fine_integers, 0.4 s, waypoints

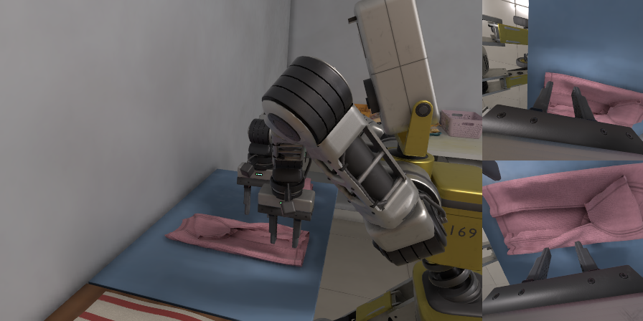R 363 -41 59, 0 6 -100, 100 9 1, 47. L 268 88 67, 1 -12 -99, 100 0 1, 37. Base. Camera 148 797 492, 28 -90 -32, -95 -31 2
36254,-4107,5946,-20927,-22866,-755,4728,26804,8775,6717,21616,21539,-1188,3730,0,0,0

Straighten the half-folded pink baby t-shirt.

35165,-4144,5516,-21850,-21969,-600,4728,26786,8791,6724,21626,21505,-1199,3730,-2,0,1
